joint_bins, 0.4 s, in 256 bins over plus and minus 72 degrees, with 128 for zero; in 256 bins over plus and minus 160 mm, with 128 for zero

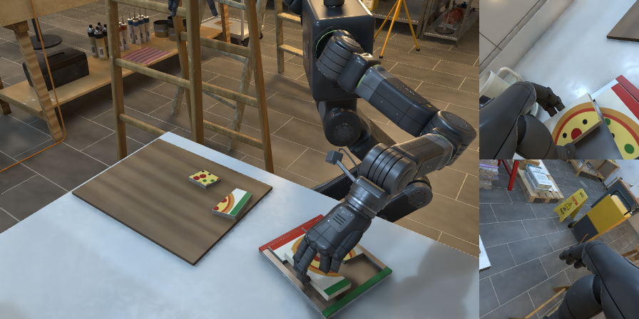R joints 130 7 -79 89 -93 101 -99, 430 63 321, 0 0 -100, 100 0 0, 96, tips 15 -12 123, 21 106 124, 4 106 125, -13 107 122, -28 104 102. L joints 119 135 -92 93 80 -62 -8, 152 746 47, 8 6 -99, -81 -58 -10, 47, tips 15 -16 124, 24 -78 125, 6 -78 125, -10 -42 56, -22 -42 51. Torso joints 230. Base. Camera 287 1264 654, 1 -82 -57, -100 -1 0

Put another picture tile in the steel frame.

128 128 128 128 128 128 128 255 128 128 128 128 128 128 128 128 128 128 128 128 128 128 128 128 129 125 129 125 131 130 86 128 128 128 128 128 128 128 128 128 128 128 128 128 128 128 128 128 128 128
